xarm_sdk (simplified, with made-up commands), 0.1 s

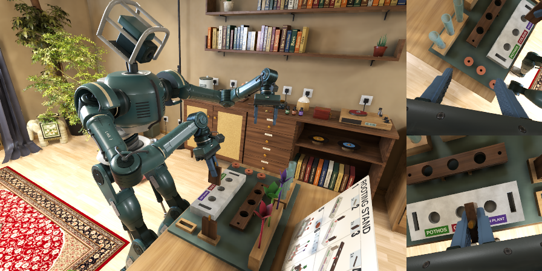R 465 -45 141, 40 0 -92, 1 -100 1, 11. L 544 259 269, 15 -42 -90, -94 -34 0, 70. Base. Camera 805 -710 616, -47 79 -40, 85 52 2
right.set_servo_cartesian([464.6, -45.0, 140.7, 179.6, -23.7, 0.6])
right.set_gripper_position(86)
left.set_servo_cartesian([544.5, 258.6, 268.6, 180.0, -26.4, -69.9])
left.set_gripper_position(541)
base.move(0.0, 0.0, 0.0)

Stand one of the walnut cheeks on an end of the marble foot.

right.set_servo_cartesian([468.2, 7.8, 142.1, 179.8, -23.9, 0.6])
right.set_gripper_position(0)
left.set_servo_cartesian([544.5, 258.7, 268.6, 180.0, -26.4, -69.9])
base.move(0.1, 0.0, 0.0)
